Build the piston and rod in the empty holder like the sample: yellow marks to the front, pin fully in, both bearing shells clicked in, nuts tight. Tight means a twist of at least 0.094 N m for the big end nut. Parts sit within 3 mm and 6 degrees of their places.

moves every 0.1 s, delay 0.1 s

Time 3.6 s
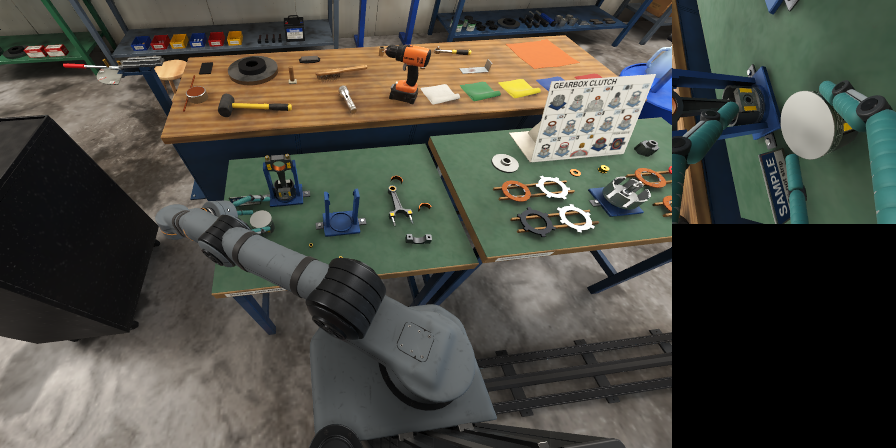C557 R428696385552564557541539418099e437626318

hold
hold
hold
hold
R498503503500500500500
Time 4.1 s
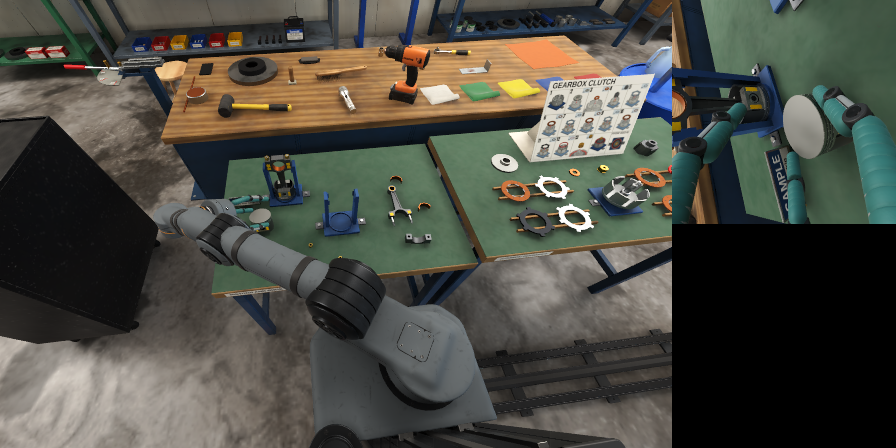C557 R427694386551564558541541419087e436625318

hold
R498503502499500499494
hold
R502504499
R500501500500500500500
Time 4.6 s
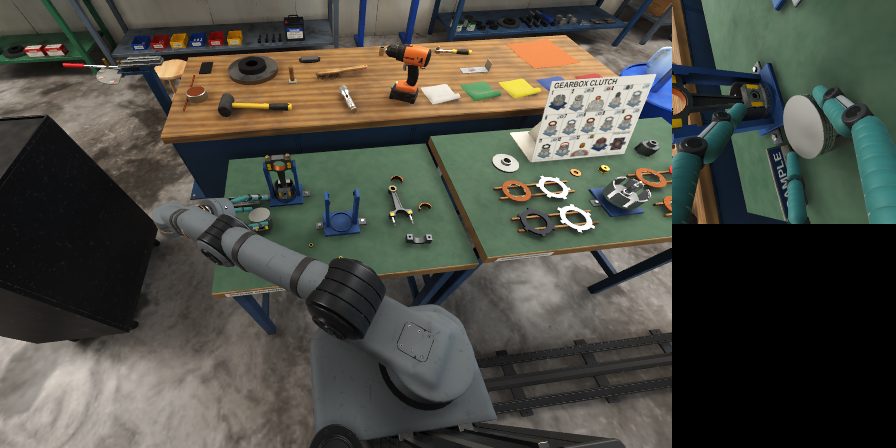C557 R427694386551563558541541419086e437626317

hold
R500501500
hold
R500503500499500500526
hold
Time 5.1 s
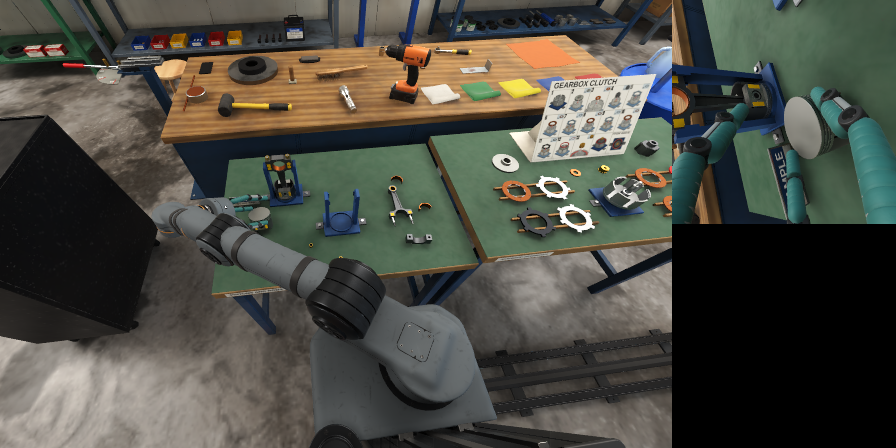C557 R427693386551563558541542419082e437625317

hold
hold
hold
hold
hold
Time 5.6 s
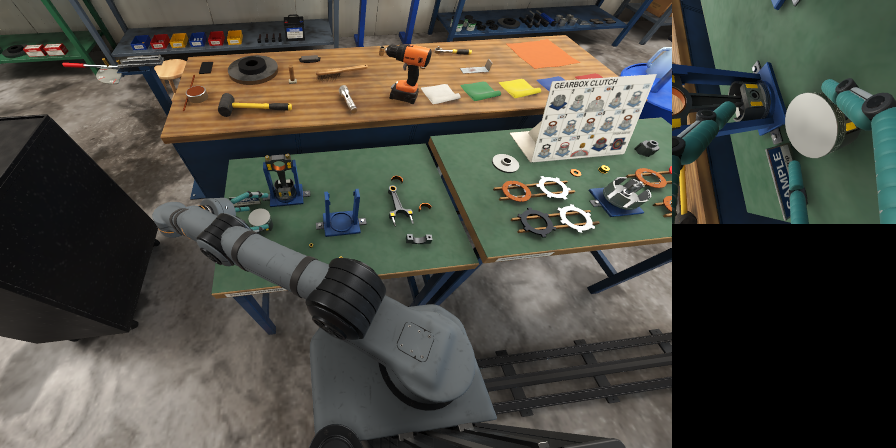C557 R427694386551564558541541419108e438625317

R500499494498499498500
R500498485496498496500
R500496483499496496500
R500493486503495497500
R499493491503493499500
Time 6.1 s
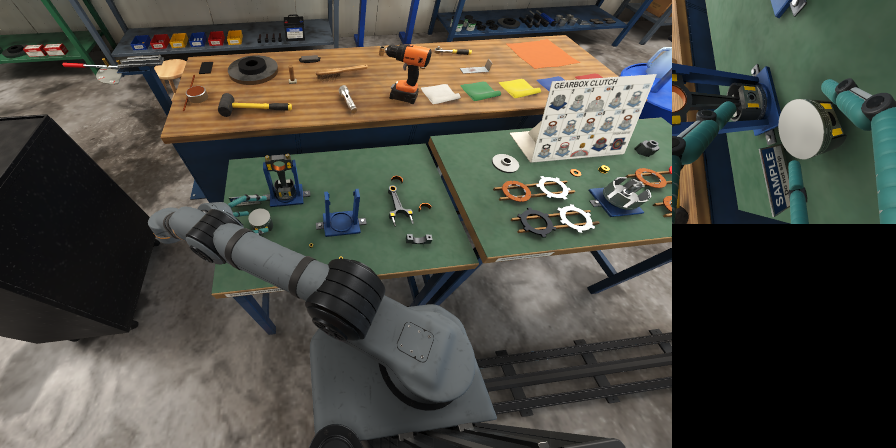C557 R427692380551561560548538421108e435615314

R499495495500490500500
R501497497497489501500
R501498497495489502500
R501499498495492501500
hold
